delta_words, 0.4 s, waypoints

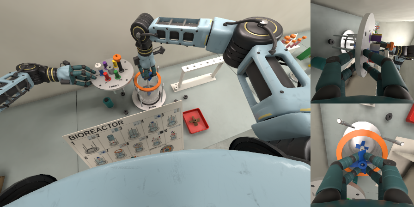R -39 427 395, 0 100 0, 49 0 -87, 3, tips 19 -9 130, 19 10 130, -19 11 130, -19 -9 130. L -302 418 380, 91 34 26, 32 -94 10, 6, tips 19 7 130, 19 -15 130, -19 -15 131, -19 7 130. Base. Camera 629, 0 88 48, 100 0 0

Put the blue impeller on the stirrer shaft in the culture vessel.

R down 41 tipaway 0 close 3t500512494i500482491m500477487r500517492 L up 1 tipleft 1 close 6t500480490i500540469m500542465r500468479 B500500500
